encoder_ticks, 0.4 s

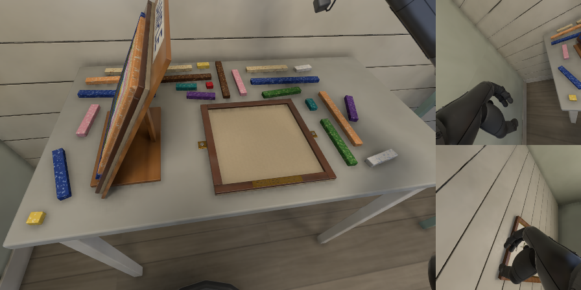R joints 102 58 -61 92 14 -22 -17, 698 -351 1248, 87 -44 23, 37 88 31, 33, tips 15 23 124, 23 71 126, 6 71 125, -10 40 66, -21 39 60. L joints 126 95 -61 132 91 -113 55, 311 412 1037, 0 0 -100, -91 -42 0, 34, tips 15 -22 124, 24 -71 125, 6 -71 125, -10 -40 66, -22 -39 60. Torso joints 161. Base. Head -16 41. Camera 171 -23 1232, 59 -21 -78, -27 -96 5
3204,2708,1350,3095,2212,1792,1860,33,15,23,124,23,71,126,6,71,125,-10,40,66,-21,39,60,3479,3124,1355,3547,3087,768,2678,34,15,-22,124,24,-71,125,6,-71,125,-10,-40,66,-22,-39,60,161,0,0,2048,1869,2511

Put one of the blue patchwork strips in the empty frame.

3109,2672,1413,3043,2499,1456,2135,34,15,22,124,23,71,125,6,71,125,-10,40,66,-21,39,60,3479,3124,1355,3547,3087,768,2678,34,15,-22,125,24,-71,126,7,-71,126,-10,-40,66,-21,-39,59,161,0,0,2048,1869,2511
